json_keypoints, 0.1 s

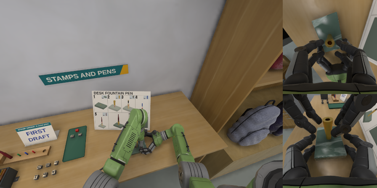R 488 -66 31, -2 93 -37, 100 3 0, 73, tips 18 -45 147, 18 44 147, -18 46 146, -18 -48 146. L 480 -52 82, 0 0 -100, 98 -21 0, 31, tips 19 23 146, 18 -24 146, -18 -23 146, -18 22 146. Base. Camera 116 -14 800, 75 -11 -66, -15 -99 0
{"right": {"points": [490.6, -177.2, 75.7, 441.2, -67.1, 31.1, 534.0, -64.5, 31.3], "thumb": [18.4, -44.6, 147.0], "index": [18.4, 44.2, 146.9], "middle": [-18.4, 46.5, 146.4], "ring": [-18.4, -48.2, 146.4]}, "left": {"points": [479.4, -52.7, 202.5, 504.6, -57.5, 82.6, 455.1, -47.0, 82.4], "thumb": [18.7, 23.0, 146.2], "index": [18.4, -23.6, 146.4], "middle": [-18.4, -22.9, 146.3], "ring": [-18.4, 22.4, 146.4]}, "base": [0.0, 0.0, 0.000]}

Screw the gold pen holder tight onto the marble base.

{"right": {"points": [489.2, -176.7, 72.1, 439.3, -66.9, 27.2, 532.4, -64.1, 27.3], "thumb": [18.4, -44.4, 147.0], "index": [18.4, 44.6, 147.0], "middle": [-18.4, 5.3, 137.4], "ring": [-18.4, -5.6, 137.8]}, "left": {"points": [489.1, -51.9, 201.8, 513.4, -43.8, 81.9, 465.1, -58.6, 81.7], "thumb": [18.7, 23.4, 146.2], "index": [18.4, -23.1, 146.2], "middle": [-18.4, -22.7, 146.5], "ring": [-18.4, 22.6, 146.5]}}
